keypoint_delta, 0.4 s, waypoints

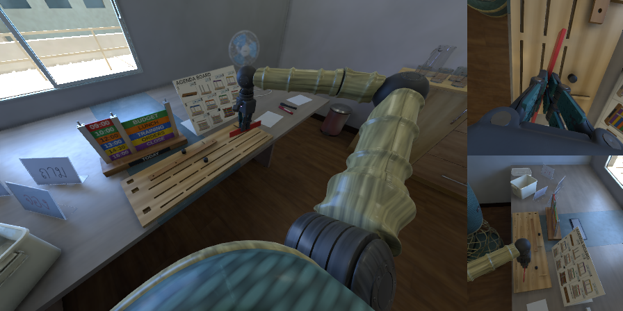R 54 440 670, 0 100 0, -56 0 83, 5. Camera 546, 0 69 72, 100 0 0

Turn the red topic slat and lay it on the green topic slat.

R416454481485499501514499499
